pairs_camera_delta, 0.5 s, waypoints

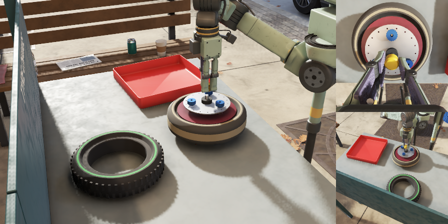R 112 -84 1161, 4 87 49, -30 -46 84, 26. Camera 1547, -4 -87 -49

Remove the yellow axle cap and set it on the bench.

position x=-59 y=-18 z=+15 rotation rx=+1.5 ry=+38.1 rz=+21.5 grip=-25
